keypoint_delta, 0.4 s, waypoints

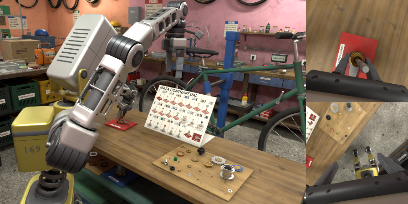R 79 164 883, 0 100 0, 23 0 -97, 110. L -194 591 1528, -36 91 23, 55 0 84, 44. Base. Camera 661, 1 31 95, 100 -3 0

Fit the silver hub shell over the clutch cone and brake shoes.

L500465500500499500500499500 B500500500
